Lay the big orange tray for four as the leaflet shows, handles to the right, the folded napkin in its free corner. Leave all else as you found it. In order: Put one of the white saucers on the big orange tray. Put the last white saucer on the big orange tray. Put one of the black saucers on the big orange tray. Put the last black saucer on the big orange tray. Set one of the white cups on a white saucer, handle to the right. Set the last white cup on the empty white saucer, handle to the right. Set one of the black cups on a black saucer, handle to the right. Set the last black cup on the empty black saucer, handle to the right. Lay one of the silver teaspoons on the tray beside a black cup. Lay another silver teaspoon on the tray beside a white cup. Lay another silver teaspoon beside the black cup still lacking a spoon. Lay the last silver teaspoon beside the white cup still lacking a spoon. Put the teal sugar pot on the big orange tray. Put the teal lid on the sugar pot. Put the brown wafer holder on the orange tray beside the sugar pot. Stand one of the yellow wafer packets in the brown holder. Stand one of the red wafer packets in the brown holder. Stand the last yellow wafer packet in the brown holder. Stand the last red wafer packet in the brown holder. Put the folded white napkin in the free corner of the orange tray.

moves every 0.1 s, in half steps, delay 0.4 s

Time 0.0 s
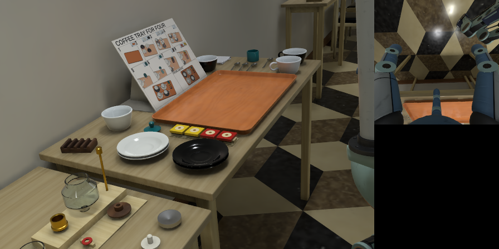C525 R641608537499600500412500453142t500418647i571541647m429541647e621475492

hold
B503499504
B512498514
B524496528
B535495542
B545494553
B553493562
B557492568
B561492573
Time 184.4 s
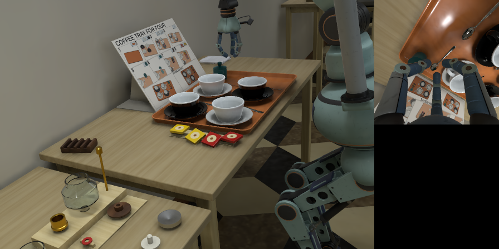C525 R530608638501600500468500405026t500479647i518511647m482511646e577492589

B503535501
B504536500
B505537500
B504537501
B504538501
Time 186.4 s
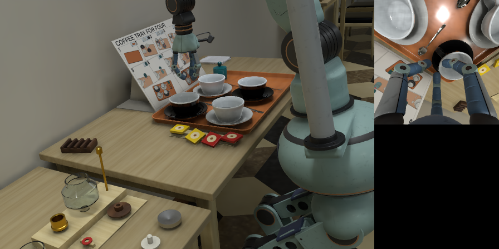C525 R488608578501600500468500405026t500479647i518511647m482511646e535492530

hold
hold
R480504487500510500500t500489500i509505500m491505500
R457508472500520500500t500477500i520511500m480511500
R434514457500530500500t500474500i523513500m477513500
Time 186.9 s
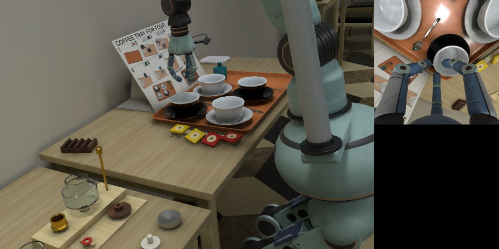C525 R485608574501600500468500405026t500479647i518511647m482511646e532492525

R417518445501540502500
R404518436501546502500
R399520432501548502500m496502500
R399520432501548502500
R400520433499548503500i501501500
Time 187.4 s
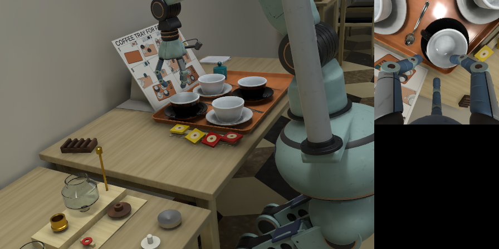C525 R475610568501600500452500412070t500456647i537521647m463521647e528494525

R400520433499550503500
R399522432499550503500
R400522433501548502500
R400520433501548502500
R400520433499550503500
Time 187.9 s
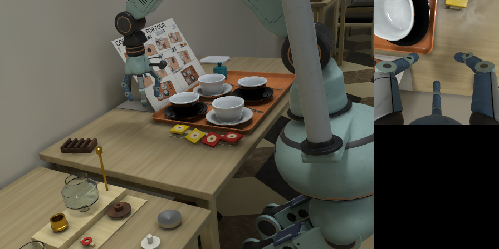C525 R447615549501600500418501442082t500451647i543524647m457525646e514502522

R401520435500548504500
R406520437500546504500
R413520441499542503500
R431514456499534503500
R455510471501524502500
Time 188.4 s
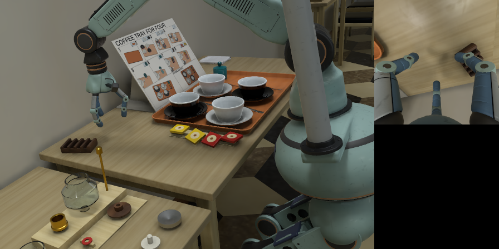C525 R420621531501600500401501485082t500451647i543525647m457525646e496517516

R478504486
R494502496
hold
hold
hold
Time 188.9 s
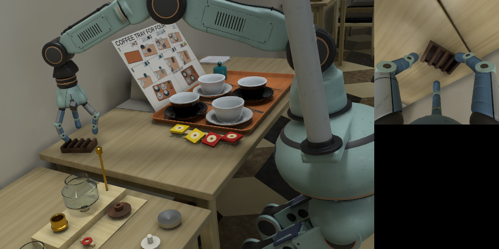C525 R401625518501600500401501516082t500451647i543525647m457525646e484536509

R506516499
R510532497498498501500
R506538499
R502538499
R500534500
R500526500
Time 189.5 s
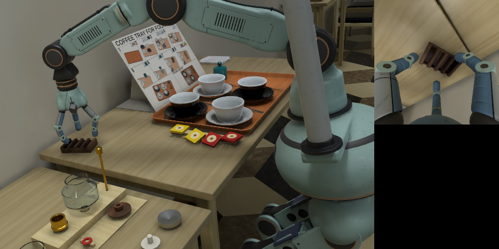C525 R401626518500600500401500516082t500451647i543525647m457525646e483537509

R500512500
R500504500
hold
hold
hold
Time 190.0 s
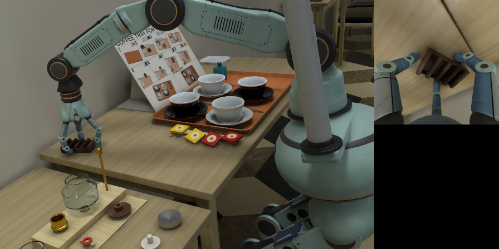C525 R402636518500600500401500515082t500451647i543525647m457525646e482541509

Rt500505500i496497500m504498500
hold
Rt500505500i496498500m504497500
Rt500505500i496498500m504497500
Rt500505500i495498500m504498500
Rt500505500i496497500m504498500
Rt500505500i495497500m504498500
Rt500501500i499500500m501500500
